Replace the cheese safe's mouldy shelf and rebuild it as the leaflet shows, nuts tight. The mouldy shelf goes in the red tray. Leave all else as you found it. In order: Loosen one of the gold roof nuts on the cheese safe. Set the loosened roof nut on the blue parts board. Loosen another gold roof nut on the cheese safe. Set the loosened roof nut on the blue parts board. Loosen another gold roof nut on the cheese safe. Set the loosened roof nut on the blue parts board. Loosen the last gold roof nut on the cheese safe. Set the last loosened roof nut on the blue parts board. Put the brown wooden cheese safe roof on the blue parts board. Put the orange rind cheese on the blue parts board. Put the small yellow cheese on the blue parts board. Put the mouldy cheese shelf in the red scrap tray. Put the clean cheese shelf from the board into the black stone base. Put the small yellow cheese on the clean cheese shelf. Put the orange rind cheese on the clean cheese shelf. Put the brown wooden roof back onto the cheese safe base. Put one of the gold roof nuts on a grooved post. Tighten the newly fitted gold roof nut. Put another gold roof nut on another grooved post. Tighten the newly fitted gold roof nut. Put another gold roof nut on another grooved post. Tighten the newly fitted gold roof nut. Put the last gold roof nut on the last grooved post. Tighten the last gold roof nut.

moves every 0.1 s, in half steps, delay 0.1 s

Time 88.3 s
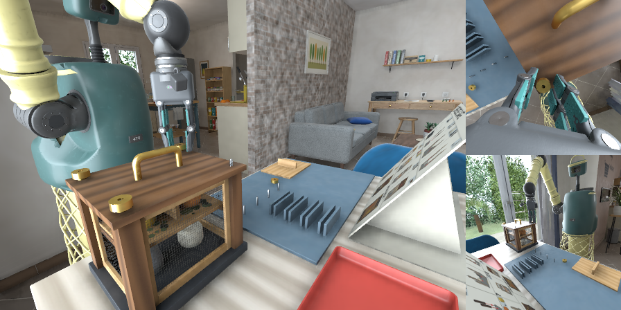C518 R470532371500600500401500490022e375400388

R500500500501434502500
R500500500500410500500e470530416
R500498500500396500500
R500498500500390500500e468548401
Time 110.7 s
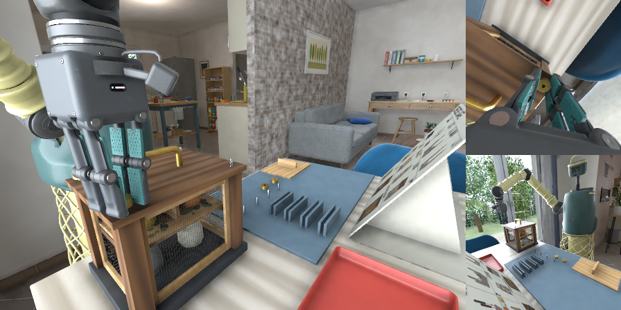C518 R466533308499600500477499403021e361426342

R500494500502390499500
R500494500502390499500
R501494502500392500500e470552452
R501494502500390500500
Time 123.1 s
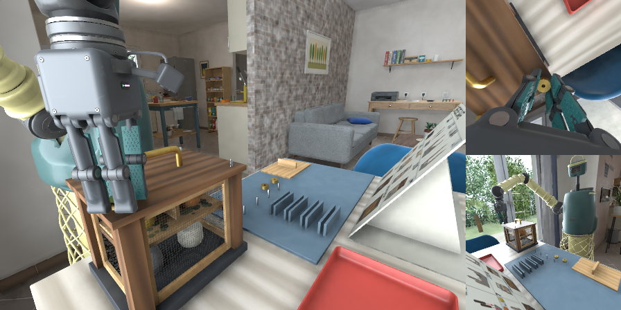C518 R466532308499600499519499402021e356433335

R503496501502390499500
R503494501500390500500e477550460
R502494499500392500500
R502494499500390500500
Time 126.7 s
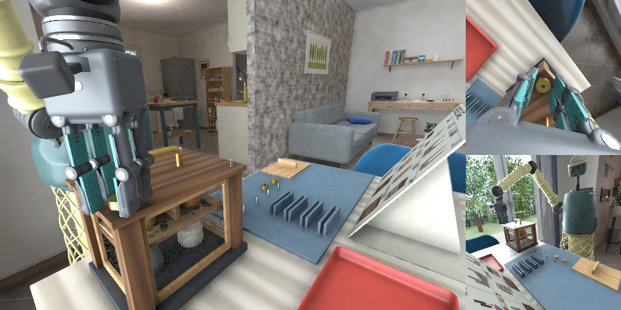C518 R466532308500600500401500516033e378412364

hold
R498500501500496500479
R500500500500490500500
R501498502500464500500
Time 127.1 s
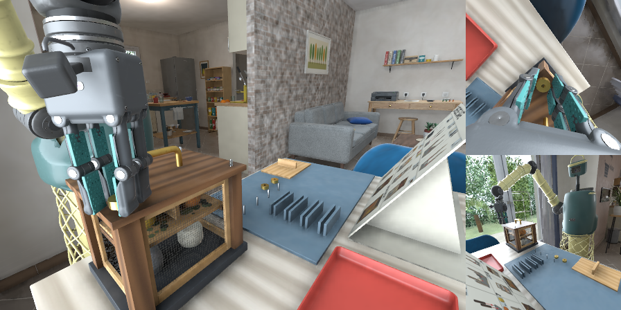C518 R466532308500600500401500513022e377413364

R501498502498434501500e464518458
R501498502500410500500
R501498502500396500500
R501496502500390500500e448542433
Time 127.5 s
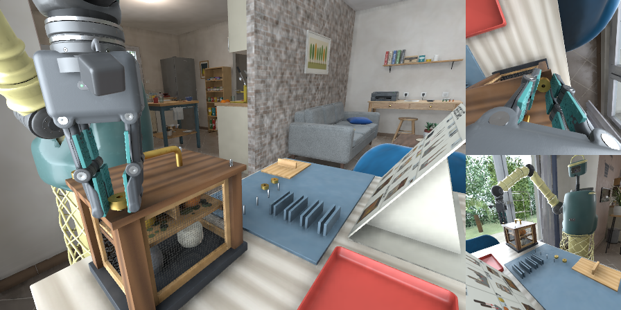C518 R466532308500600500412500452021e369418353

R501496502500390500500
R501496502502390499500
R501496502500388500500e458552439
R503496501500390500500
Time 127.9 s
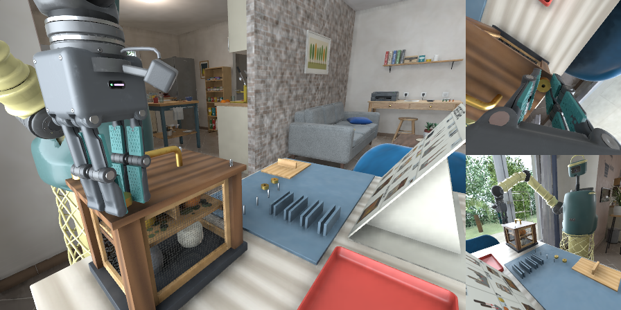C518 R466532308500600499478499402021e359428340

R503496501502392499500
R503496501500390500500e470552452
R503496501500390500500
R502496499500392500500
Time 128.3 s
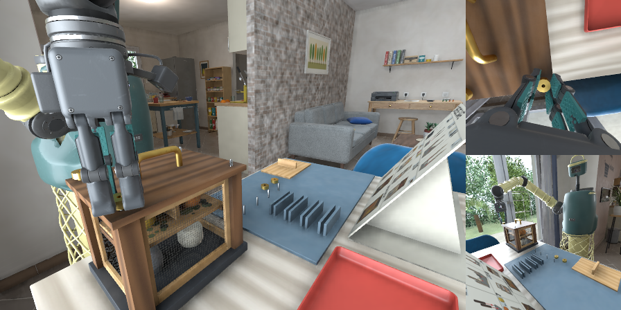C518 R466532308499600500549500413021e354436332

R503496501500392500500e480546465
R503494501500390500500
R502494499500390500500
R502494499500392500500e490540474
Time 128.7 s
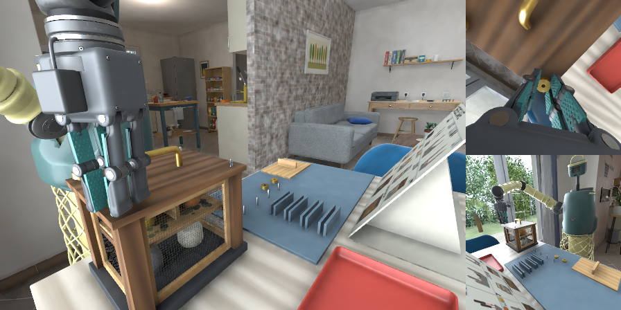C518 R466532308500600500599500488021e349448323

R502494499500400500500
R502494499500436500500
R503494501500476500500
hold
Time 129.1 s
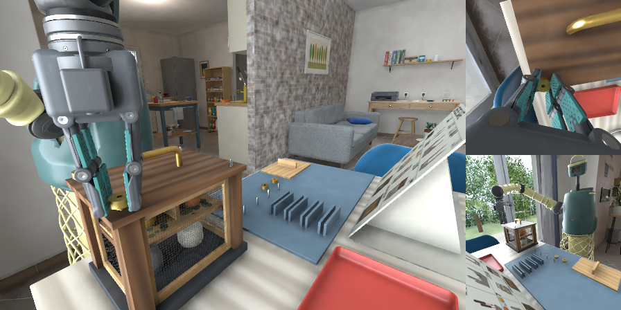C518 R466532308500600501593500536021e348453320

hold
R502494499497504499512
R502494499497510499500
R501498502500526500500e502496503
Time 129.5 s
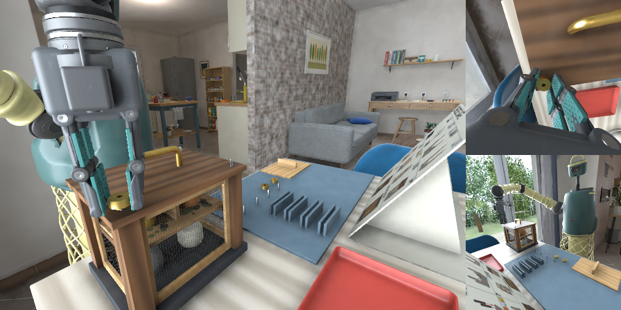C518 R466531308500600500594500535033e348452320

R499502503502546499500
R501502502500572500500
R501498502500594500500e511468519
R500496504500604500500
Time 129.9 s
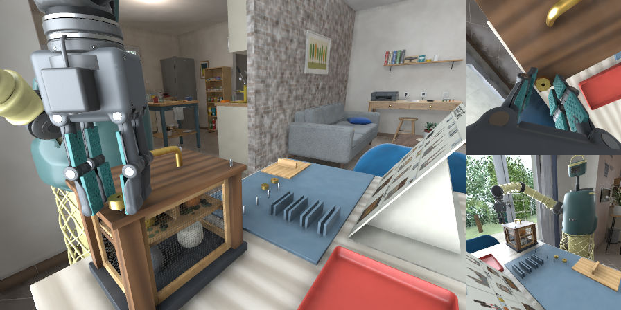C518 R466532308500600500598500483033e349448323

R499500503502610499500
R500500500500610500500e513458531
R500498500500610500500
R501498502499608498500e519456537
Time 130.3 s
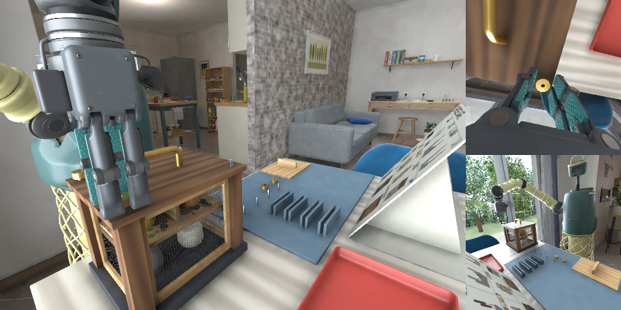C518 R466532308500600501553500415033e353438330

R499498503500610500500
R499498503500608500500e528452544
R501498502500610500500
R500500500500610500500e534452552
